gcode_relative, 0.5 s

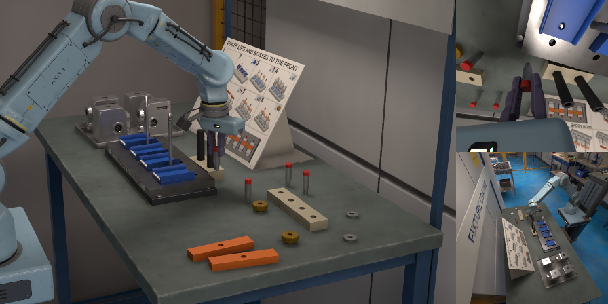R 629 127 101, 1 0 -100, -50 87 0, 15. Base. Camera -53 -1456 707, 39 86 -33, 91 -41 0

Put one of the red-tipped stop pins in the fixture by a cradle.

G91 G1 X-40.9 Y26.6 Z2.0 A0.0 B0.0 C0.0 S0.0
